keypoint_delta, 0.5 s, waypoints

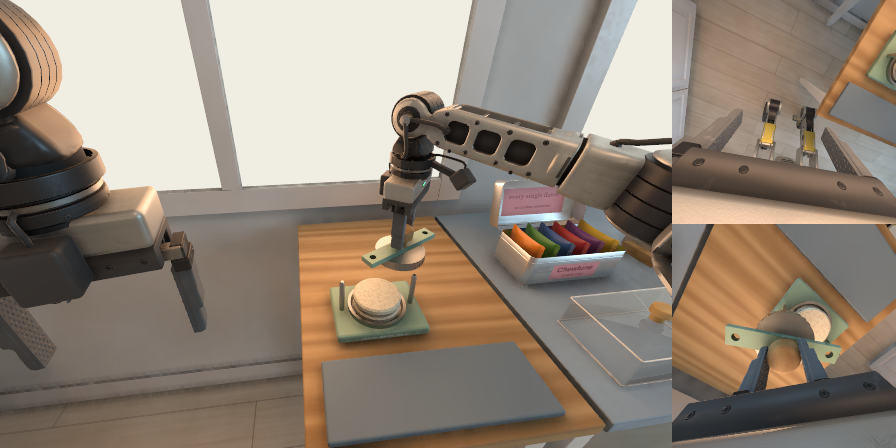R 120 292 445, 0 100 0, -50 0 -87, 39. L -184 210 168, 0 100 0, 95 0 30, 110. Base. Camera 1232, 0 52 86, 100 0 0

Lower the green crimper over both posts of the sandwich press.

R461510464507501482489501521 L500500500 B500500500
